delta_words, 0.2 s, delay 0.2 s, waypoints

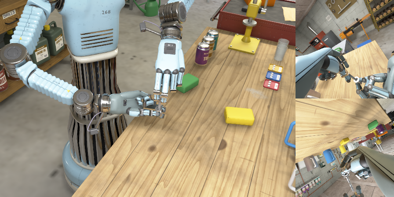R 60 633 754, 70 -30 -64, 71 34 61, 0, tips 16 84 125, 25 100 128, 6 96 125, -10 65 58, -21 63 51. L 65 544 747, 0 100 4, 6 -4 100, 32, tips 16 -65 127, 26 -113 128, 7 -113 127, -9 -63 72, -21 -61 62. Camera 806, 3 61 80, 100 -4 0

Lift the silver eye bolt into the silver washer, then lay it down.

R right 0 tipaway 1t502505498i498491497m500499500r500500500l500499500 L right 2 up 10 open 1t500499499i500500500m500500500r500501499l501500501
